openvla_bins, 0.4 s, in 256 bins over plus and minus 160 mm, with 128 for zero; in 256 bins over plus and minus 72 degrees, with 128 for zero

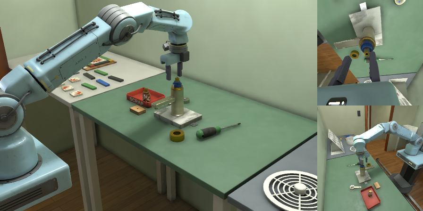R 77 -124 1445, 2 91 42, 74 -30 60, 46. Base. Camera 680, -4 -91 -42

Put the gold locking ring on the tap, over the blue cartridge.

117 127 79 127 93 112 221 128 128 128
